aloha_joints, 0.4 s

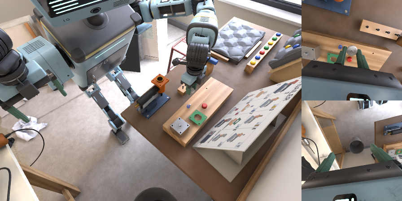R joints 38 132 24 113 -39 97 -147, 340 -344 363, 0 0 -100, 0 100 0, 110. L joints 136 32 -102 98 102 -84 63, 526 144 117, 0 0 -100, 0 100 0, 30. Torso joints 346. Base. Camera 787 -312 768, -45 37 -82, 71 69 -8
[2.379, 0.565, -1.783, 1.704, 1.784, -1.471, 1.106, 0.28, 0.660, 2.303, 0.421, 1.964, -0.686, 1.690, -2.569, 1.00, 0.346, 0.000, 0.000, 0.000]

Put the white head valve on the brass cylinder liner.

[2.495, 0.554, -1.702, 1.900, 1.904, -1.534, 1.320, 0.20, 0.660, 2.302, 0.420, 1.964, -0.686, 1.690, -2.569, 1.00, 0.346, 0.000, 0.000, 0.000]
